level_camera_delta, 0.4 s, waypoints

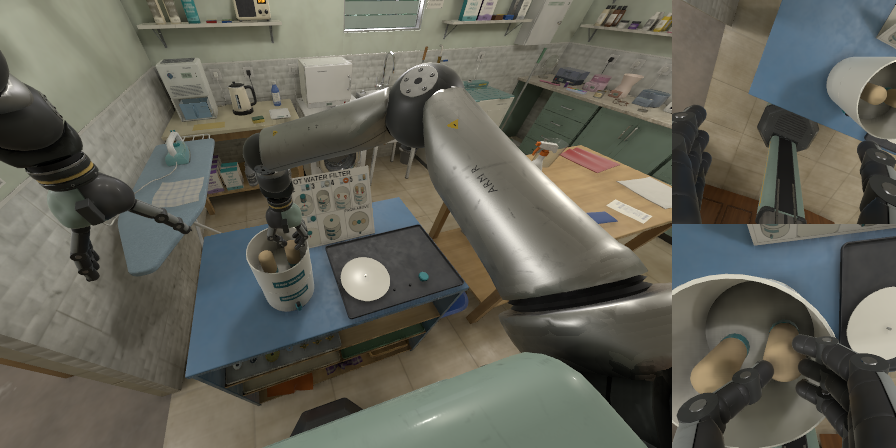R -137 518 426, 0 100 1, 97 -1 26, 20, tips 0 -18 144, 23 16 146, 0 20 146, -23 17 146. L -367 330 262, -1 100 0, 81 1 59, 126, tips 0 76 145, 23 -74 147, 0 -74 147, -23 -74 147. Base. Head -16 46. Camera 1620, 0 72 69, 100 0 0

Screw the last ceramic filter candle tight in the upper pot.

R500506498499586500485t500501500i500500501m500496500r500501500 L500500500500500500500 B500500500
